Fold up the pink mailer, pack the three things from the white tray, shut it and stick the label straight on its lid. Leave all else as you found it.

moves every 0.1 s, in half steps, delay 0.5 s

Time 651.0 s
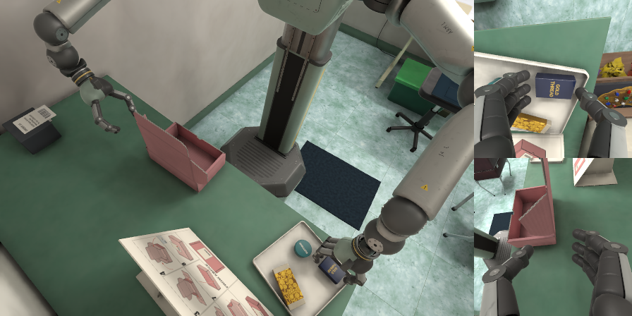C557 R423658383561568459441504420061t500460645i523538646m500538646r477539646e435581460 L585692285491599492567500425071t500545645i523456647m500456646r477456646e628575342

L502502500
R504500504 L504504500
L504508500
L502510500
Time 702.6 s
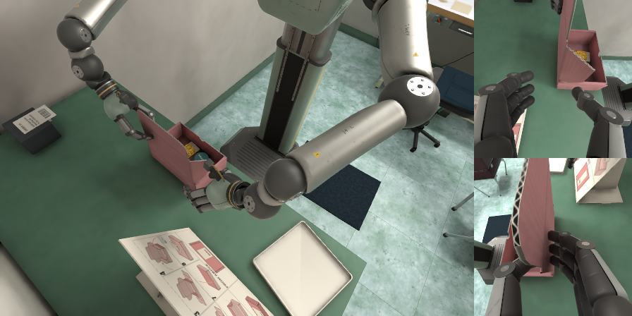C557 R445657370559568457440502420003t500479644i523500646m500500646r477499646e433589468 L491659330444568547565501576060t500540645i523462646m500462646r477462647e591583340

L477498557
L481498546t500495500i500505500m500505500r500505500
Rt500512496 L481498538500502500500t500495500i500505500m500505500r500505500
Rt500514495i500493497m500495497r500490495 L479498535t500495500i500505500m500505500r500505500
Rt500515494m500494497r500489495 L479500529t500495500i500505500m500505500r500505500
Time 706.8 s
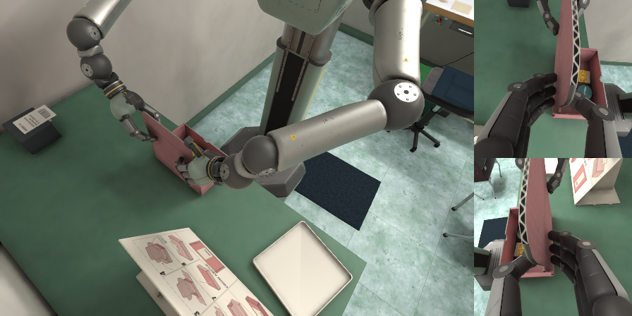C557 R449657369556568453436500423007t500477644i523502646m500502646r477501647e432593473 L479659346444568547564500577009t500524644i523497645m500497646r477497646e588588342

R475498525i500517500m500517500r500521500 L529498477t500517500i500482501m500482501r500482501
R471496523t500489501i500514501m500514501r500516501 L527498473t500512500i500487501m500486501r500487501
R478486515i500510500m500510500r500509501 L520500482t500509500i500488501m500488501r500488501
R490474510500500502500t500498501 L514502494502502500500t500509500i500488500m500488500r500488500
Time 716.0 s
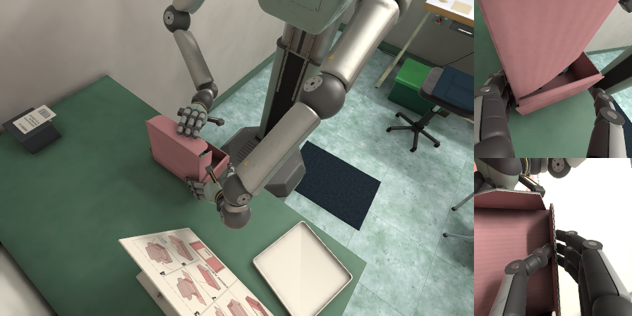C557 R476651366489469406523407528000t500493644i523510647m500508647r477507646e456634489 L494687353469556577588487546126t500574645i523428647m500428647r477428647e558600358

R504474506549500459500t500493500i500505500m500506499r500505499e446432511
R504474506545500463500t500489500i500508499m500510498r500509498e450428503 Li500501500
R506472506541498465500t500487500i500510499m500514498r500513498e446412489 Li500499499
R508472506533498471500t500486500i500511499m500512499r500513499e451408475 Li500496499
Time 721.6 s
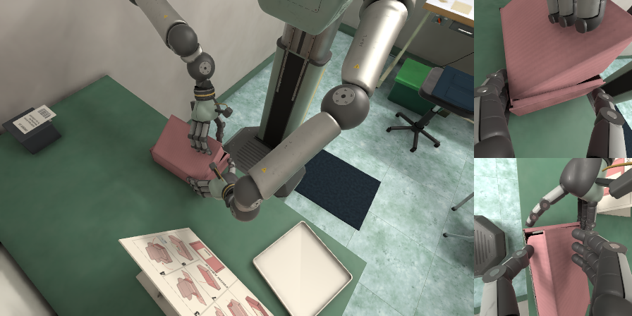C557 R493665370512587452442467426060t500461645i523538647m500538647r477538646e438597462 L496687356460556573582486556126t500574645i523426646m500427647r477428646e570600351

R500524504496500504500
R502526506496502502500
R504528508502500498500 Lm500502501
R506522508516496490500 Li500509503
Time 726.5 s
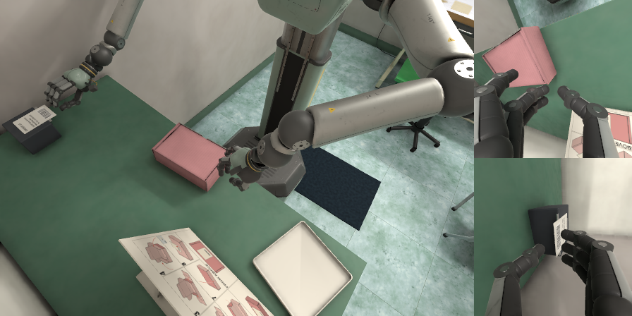C557 R353678418444534425479406473026t500478645i523521647m500521647r477521646e433602513 L510665342464590524545539420012t500516645i523440647m500486647r477486647e606573338

L500502498i500512500
Li500512500
Li500512500
Li500512500
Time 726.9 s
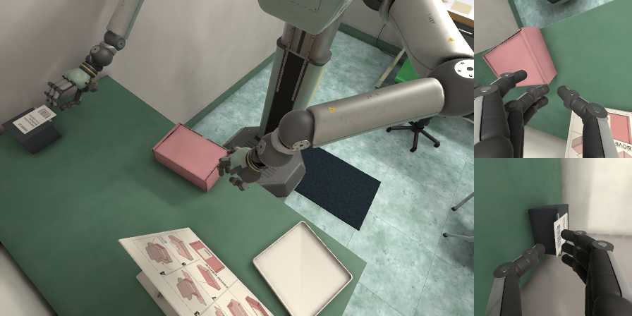C557 R353678418443534425479406473026t500478645i523521647m500521647r477521646e433602513 L510664342464590524545539420012t500516645i523453647m500486647r477486647e606573338

Li500512500
R500498498 L502498500498504502500i500512500
R498498494 L500498502496508502500t500491497i500503499m500504499r500504499
R492498488 L496498504492514502500t500499500i500506500m500499500r500500499
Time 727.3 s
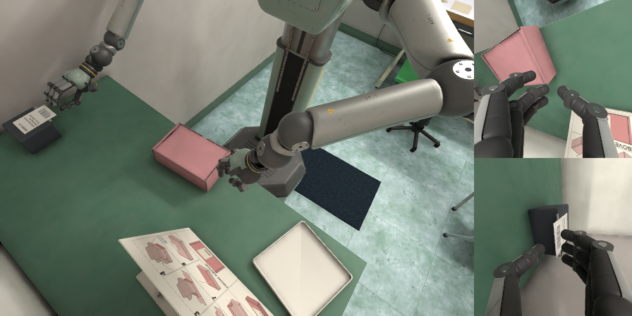C557 R353678418443534425479406473026t500478645i523521647m500521647r477521646e433602513 L510665341464590524545539420012t500516645i523469647m500486647r477486647e605573338

R486500482 L490498508488522502500t500501500i500503500m500499500r500499500
R481502476500502500500 L488498508486528502500
R479500476 L488498508486530502500
R484500480 L490498508488524502500
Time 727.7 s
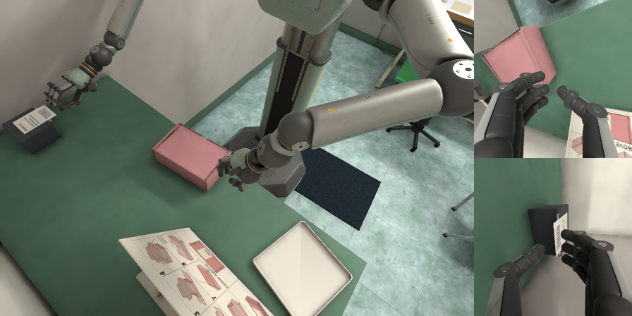C557 R353678418443534425479406473026t500478645i523521647m500521647r477521646e433602512 L510665341464590524544539419012t500516645i523480647m500486647r477486647e605573338

R492498488 L494498506490516500500
R498496494
L502498502498502500500
hold
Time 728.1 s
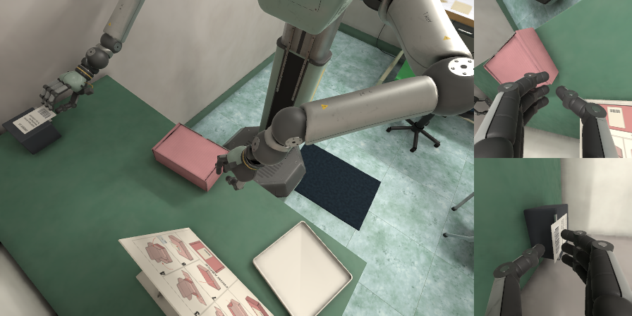C557 R349679414443534426479406473026t500478645i523521647m500521647r477521646e433605505 L507665343466592522528532409011t500515644i523485647m500486647r477486646e601571338

hold
hold
Ri500499500m500499500
Rt500504500i500496500m500496500r500496500
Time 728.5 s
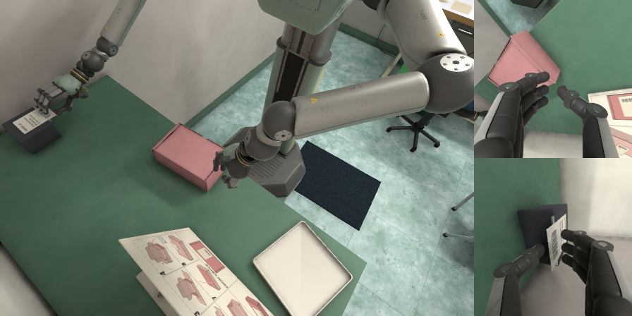C557 R346679411443534426479406473026t500478645i523521647m500521647r477521646e434606503 L506665344468593520518527405012t500516645i523486647m500486647r477486647e598570338

Rt500505500i500495500m500495500r500495500
Ri500495500m500495500
Rt500505500i500495500m500495500r500495500
Rt500505500i500495500m500495500r500495500
Rt500505500i500495500m500495500r500495500
Rt500505500i500495500m500495500r500495500
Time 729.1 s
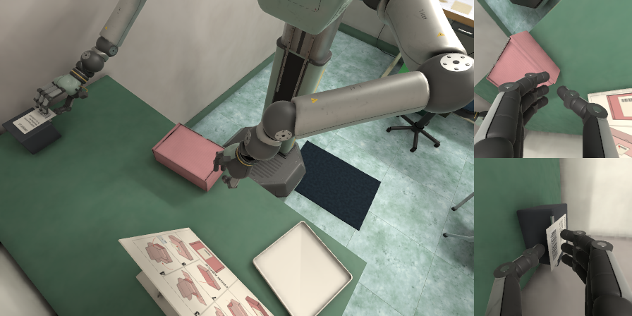C557 R346679411443534426479406473021t500480645i523519647m500519647r477518647e434606503 L506665344468593520518527405012t500516645i523486647m500486647r477486647e598570338

Rt500505500i500495500m500495500r500495500
Rt500505500i500494500m500494500r500495500
Rt500505500i500494500m500494500r500495500
Rt500505500r500495500
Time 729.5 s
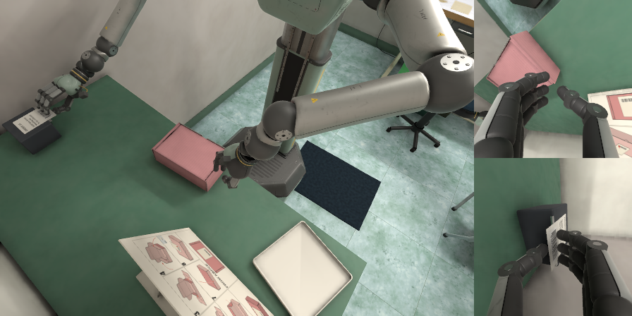C557 R346679411443534426479406473011t500485645i523513647m500513647r477513647e434606503 L506665344468593520518527405012t500516645i523486647m500486647r477486647e598570338

Rt500501499i500499499m500498499r500499499
Rt500504498i500497498m500497498r500498499
Rt500507497i500496498m500496498r500497498
hold
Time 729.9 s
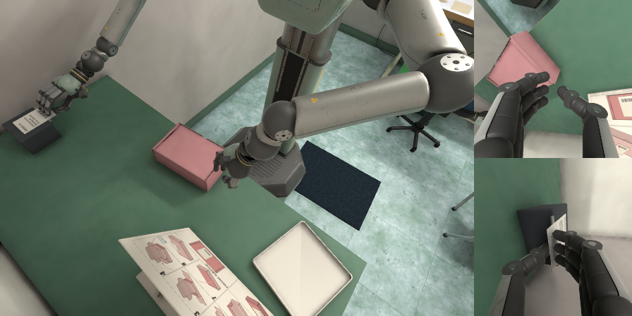C557 R346679411443534426479406473001t500489645i523508647m500508647r477508647e434606503 L506665344468593520518527405012t500516645i523486647m500486647r477486647e598570338

hold
R504498502
R506496506m500495498 L502498502500502500500
R512494512 L500498502
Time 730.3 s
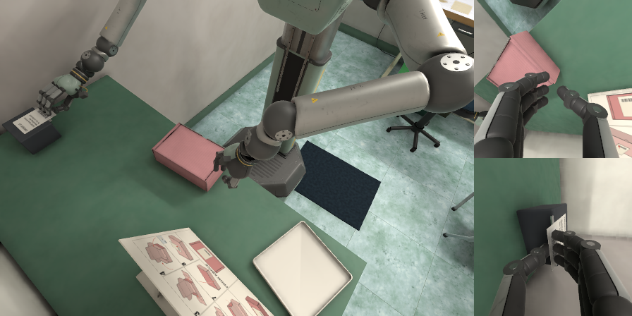C557 R346679411443534426479406473000t500490645i523507647m500507647r477507647e434606503 L506665344468593520518527405012t500516645i523486647m500486647r477486647e598570338

R516492518 L500498502498504500500
R523486525t500506497i500496498r500496498 L500498504496506500500
R523476527500500502500m500493497 L498498504496506500500
R523466527r500497499 L496498502498506500500
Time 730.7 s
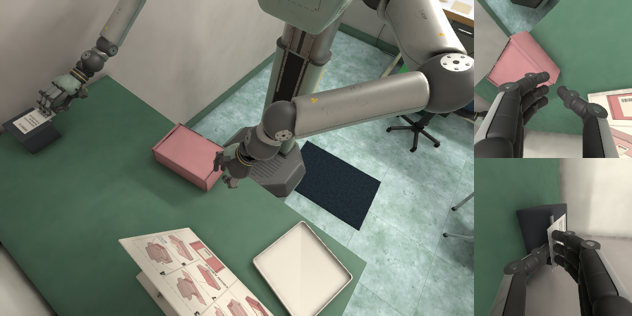C557 R346679411443534426479406473000t500491645i523507647m500507647r477507647e434606503 L506665344468593520518527405012t500516645i523486647m500486647r477486647e598570338

R523456525t500503499 L494500502496508500500
R525448525i500499500e493456546 L494500502496508500500
R533448525m500495498 L494500504496510500500
R546452509500498500500t500504498 L494498504494512500500
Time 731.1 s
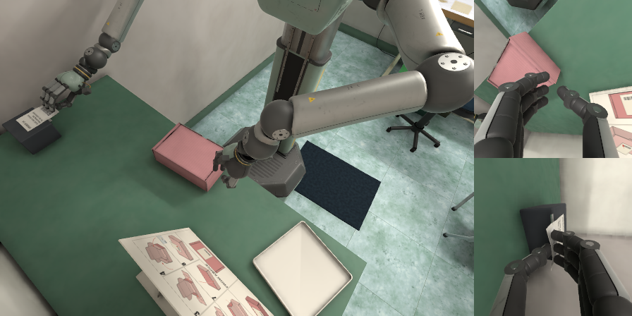C557 R349677415442534426479406473000t500493644i523505646m500507647r477505646e433603508 L505665344469593520515525404012t500516645i523486647m500486647r477486647e597570338

R562460487 L494500504492512500500
R575470464498496500500 L492500504494512500500
R581476452498496500500 L492502504494514500500
R583480446500496500500 L490500504492514500500
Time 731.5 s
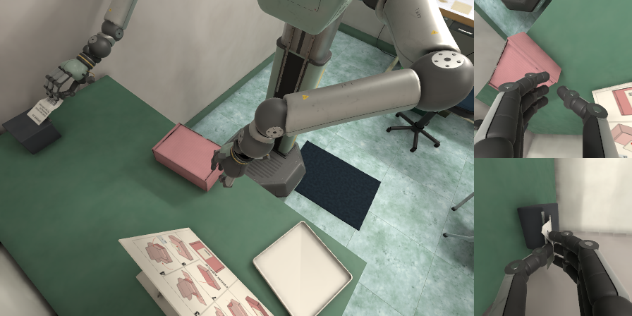C557 R355667421442534426480406473000t500493644i523503645m500506647r477504645e431593522 L503665344471594519508522403012t500516645i523486647m500486647r477486647e594569338

R583482446500496500500e496502484 L490500504492514498500
R583484446500496500500e493504478 L490498506494514498500
R581482448500496500500e493508474 L492500506494514500500
R583484448500494500500 L492500504492514500500
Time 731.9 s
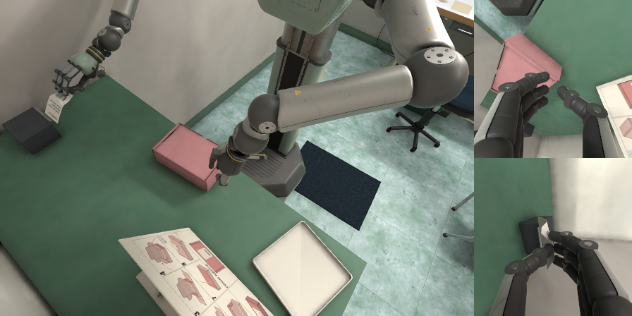C557 R368661417444534425480406473000t500493644i523502645m500507647r477504645e432589527 L501665345472594517500518402012t500516645i523486647m500486647r477486647e591569339

R583480446 L490500504492514500500
R585484448500496500500 L490500504494514500500
R583484452500496500500 L490500506494514498500
R583486458 L492500506492514498500
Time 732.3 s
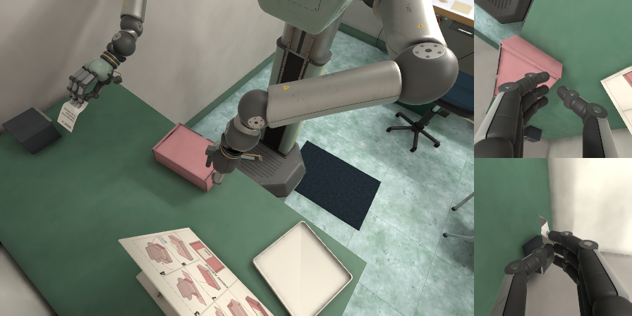C557 R386657405446534423480406472000t500493644i523502645m500507647r477504645e431590525 L499666346475596515489513401012t500516645i523486647m500486647r477486647e586567339

R583488464498498500500e499522462 L492500504492514500500
R587490470e501524460 L490500504494514500500
R584492478500498502500e503524464 L490498504494514500500
R582496484 L490498506492514500500
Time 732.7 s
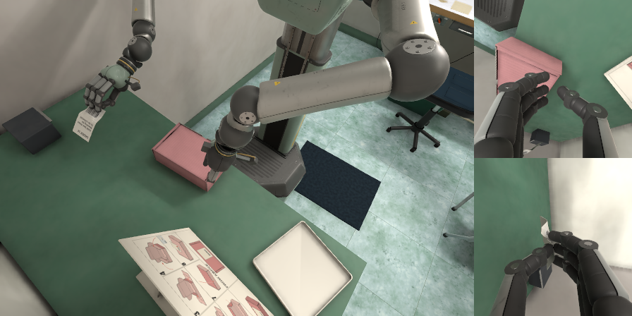C557 R406654393448534422481406471000t500493644i523502645m500507647r477504645e431594518 L496666347477597513477508403012t500516645i523486647m500486647r477486647e581566341

R582498488 L490500506492514500500
R580500494 L492500506494512498500
R580500498 L492500504494512498500
R578500500e517538458 L492500504494512500500
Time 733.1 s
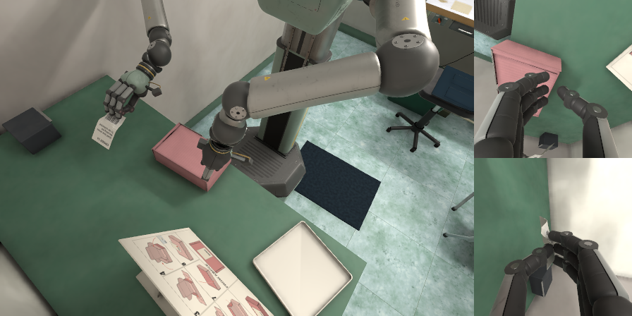C557 R424652386449534421482406471000t500493644i523502645m500507647r477504645e431599510 L493667348479597510467503406012t500516645i523486647m500486647r477486647e577565342

R578502500 L494500506494510500500
R580502498 L494498504496508500500
R576500500e543562459 L496498502496508500500
R578500502e557574473 L496500504496508500500
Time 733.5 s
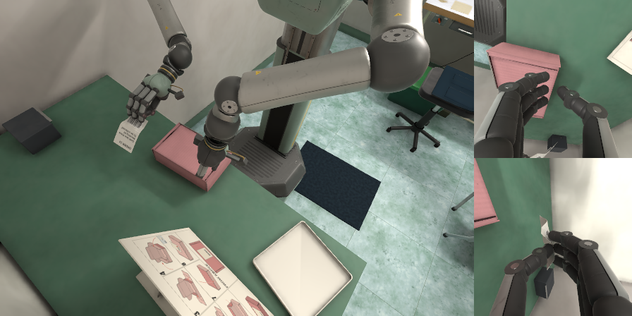C557 R441652384450534420482406471000t500493644i523502645m500507647r477504645e434607503 L491667348481598507458498409012t500516645i523486647m500486647r477486647e573564343

R576502502e572584482 L498500504496506500500
R574502502e580582492 L498498502498504500500
R568500500e582572498 L500498502498504500500
R550500501e564552500 L500498502
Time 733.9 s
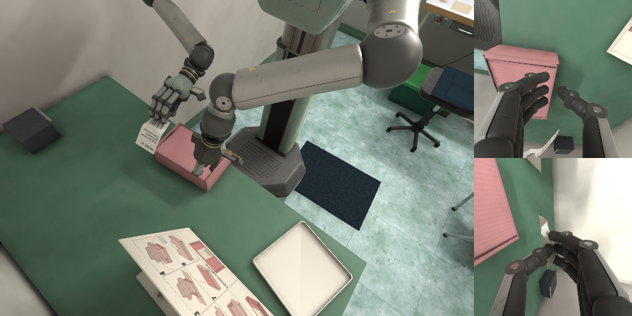C557 R457653384450534420482406471000t500493644i523502645m500507647r477504645e441618494 L489667349481598505452495413012t500516645i523486647m500486647r477486647e570563344

R530500501e540530499 Le492496504
R514498502e520512498
R506498502
hold
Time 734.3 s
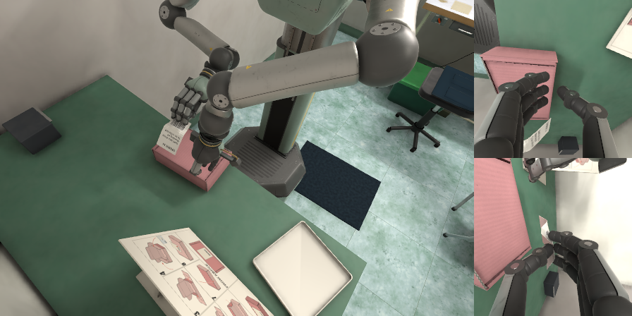C557 R473653384450534420482406471000t500493644i523502645m500507647r477504645e458635492 L489667349482598504448494415012t500516645i523486647m500486647r477486647e569563345

hold
hold
hold
R502504500 L498500504
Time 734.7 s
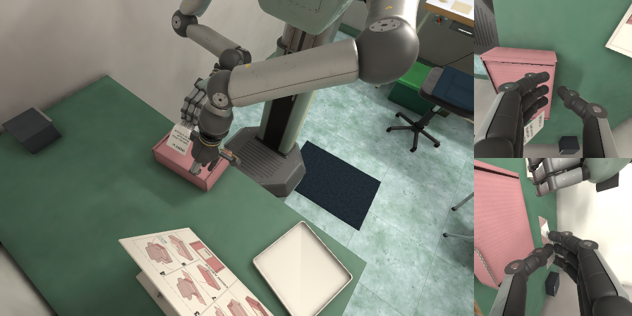C557 R477654385450534420483406471000t500493644i523502645m500507647r477504645e463640492 L488667349482598504448493415012t500516645i523486647m500486647r477486647e568562345

R502510500e508506510 L494500506
R500522498e516512520 L488502510498500498500
R500532498e521514524 L482502514496500496500
R500534498e523514523 L474504519496500494500
R500532498e523512521 L468506521496500494500
R502532500500500498500e520510520 L463508525496500494500
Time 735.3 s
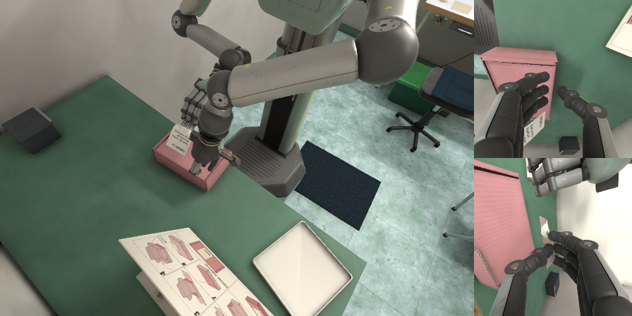C557 R477654384450534420483406471000t500493644i523502645m500507647r477504645e464640493 L488667350482598504448494415012t500516645i523486647m500486647r477486647e568562345

R504528504502500498500e514506516 L459510527496500492500
R506524508504500498500 L457510527494500492500
R508522512506500496500 L459510527494500492500
R510520514514500492500 L463508527496500494500
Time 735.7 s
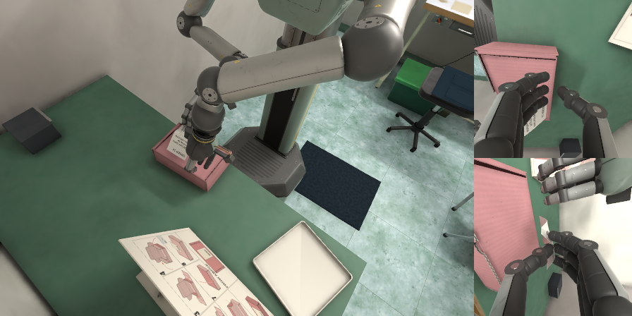C557 R477661383450534420483406471000t500493644i523502645m500507647r477504645e469643499 L483669353485599502448493415012t500516645i523486647m500486647r477486647e559563350

R508520512522500487500 L467506525496500494500
R508518508524500485500 L474506519496500494500
R506518506522500485500 L480504514496500496500
R504512504516500490500 L488502508
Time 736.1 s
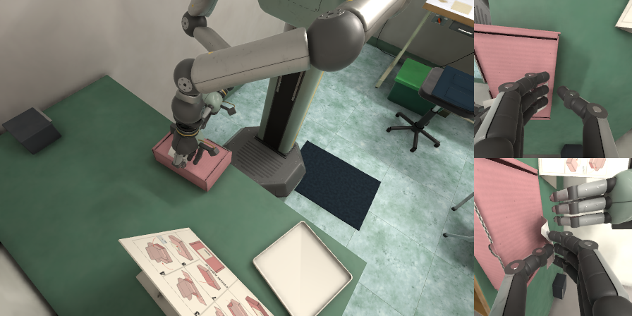C557 R478668384450536421481407469000t500493644i523502645m500507647r477504645e472645501 L474671358491600498447494415012t500516645i523486647m500486647r477486647e546566359

R504506502510500494500 L492500506498500500500
hold
hold
hold
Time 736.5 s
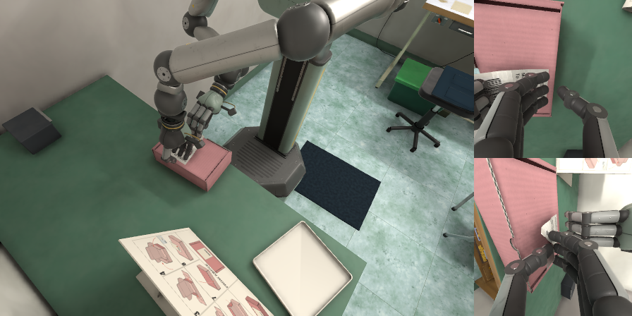C557 R479672386454550427474413457000t500493644i523502645m500507647r477504645e472645501 L467673362495600496447494416012t500516645i523486647m500486647r477486647e538568367

hold
L504502502
L506508504
L506516506
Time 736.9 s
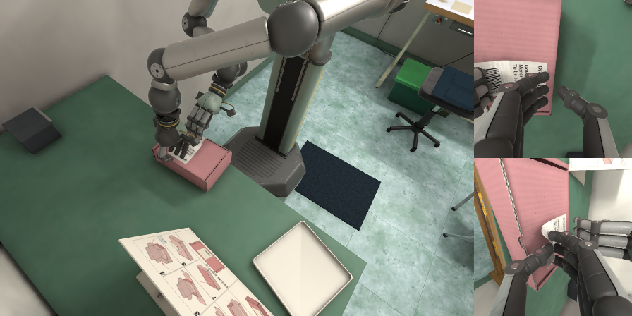C557 R479674387456558431469419451000t500493644i523502645m500507647r477504645e472645500 L465673363496600494447493416012t500516645i523486647m500486647r477486647e535569370

L506522506
L506524506
L506518504
L504510502
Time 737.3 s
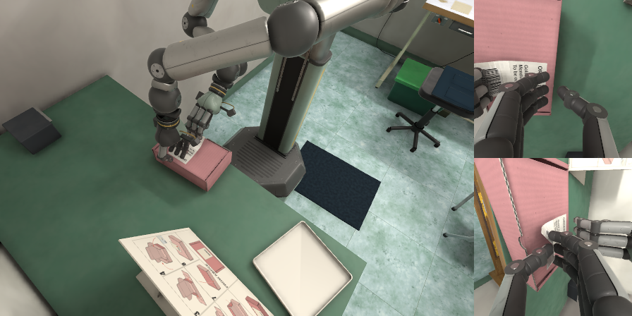C557 R479674387456558431469419451000t500493644i523502645m500507647r477504645e472645500 L465674363496600494447493416012t500516645i523486647m500486647r477486647e535570370

L504508500
L504508500
hold
hold
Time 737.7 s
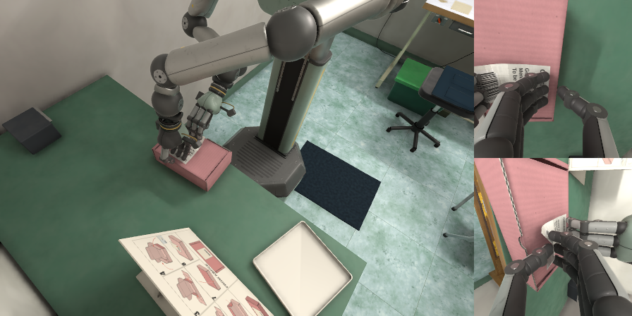C557 R479674387456558431469419451000t500493644i523502645m500507647r477504645e472645500 L466679364496600494447493416012t500516645i523486647m500486647r477486647e535572371

Rt500502499m500497499
Rt500499500m500499500
Ri500501500m500501500r500501500 Li500498501
Rt500499500 Lm500498501r500499501
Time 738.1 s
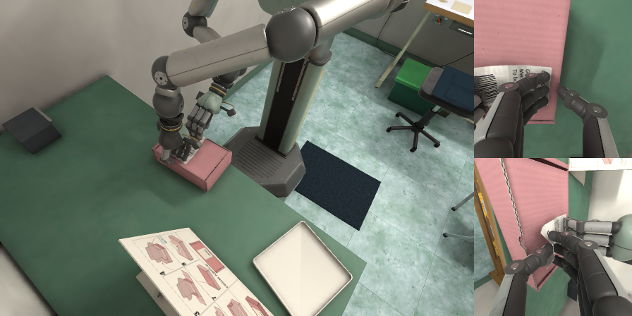C557 R479674387456558431469419451000t500493644i523502645m500507647r477504645e472645500 L466679365496600494447493416011t500516645i523487646m500487646r477486646e535573371

Rt500499500i500502500m500502500r500502500
Rt500498500i500502500m500502500r500502500
Rt500494500i500506500m500506500r500506500 Li500498502
Rt500489500i500511501m500508500r500510501
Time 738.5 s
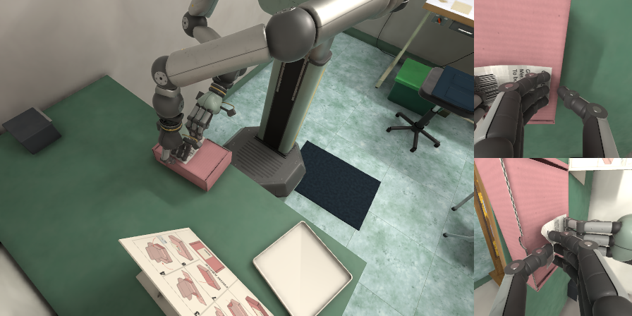C557 R479674387456558431469419451000t500492644i523502645m500507647r477504645e472645500 L466679365496600494447493416011t500516645i523487646m500487646r477486646e535573371

Rt500484500i500514501m500511500r500513501 Li500497502r500498501
Rt500484499i500513501r500512501 Lm500498502
Rt500486499m500506500
Lm500497501
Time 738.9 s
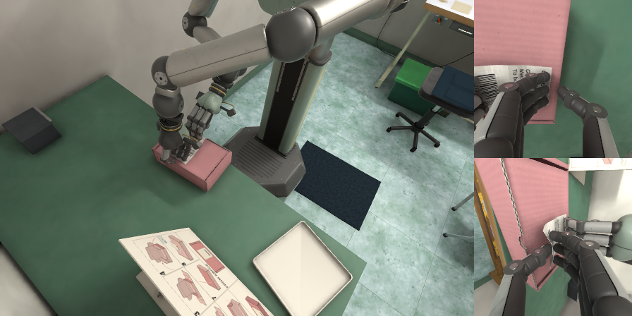C557 R479674387456558431469419451001t500490645i523504645m500509647r477506645e472645500 L466679365496600495447493416011t500516645i523487646m500487646r477487646e535573371

R506498504
Rt500497500 Lm500498501
R508496508t500499500
R510492512t500500501
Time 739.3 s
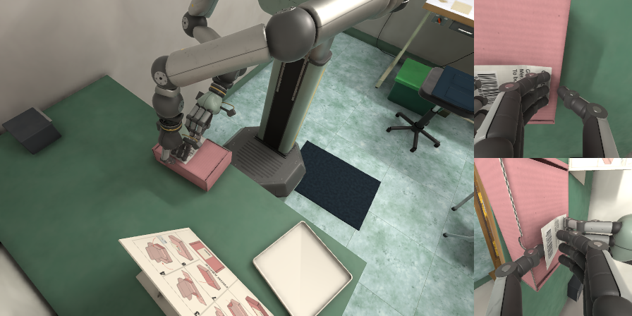C557 R479674387456558431469419451026t500476645i523518646m500519647r477518646e472645500 L466679365496600495447493416012t500516645i523486646m500486647r477486647e535573371

R512486520502500498500t500502500e496498502
R515480528t500505501e504502510
R505480544500496494500t500506500e499498550 L504502500
R490488566498492484500e458464603 L506488504
